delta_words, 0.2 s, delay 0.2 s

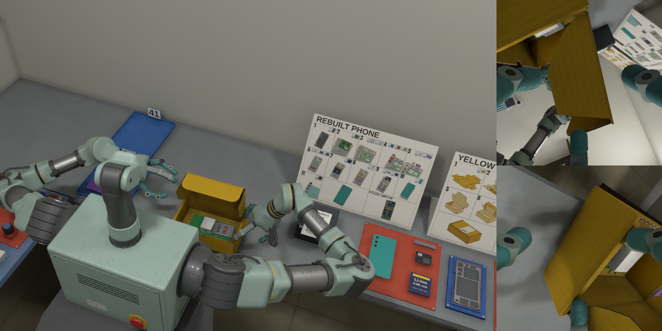R 73 1278 989, -47 87 15, -83 -49 26, 90, tips 0 -53 147, 46 27 147, -46 26 147. L -183 1193 1104, 90 42 -15, 14 5 99, 76, tips 0 49 146, 38 -22 146, -39 -23 146. Base. Camera 2151, 4 71 71, 100 -6 0

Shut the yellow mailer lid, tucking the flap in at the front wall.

R down 11 near 1 tipright 1 close 3t500500500i499491500m497494500 L right 2 down 6 away 19 tipnear 20 ccw 8 tipleft 7 open 7t500502500i504497501m497499500 B500500500
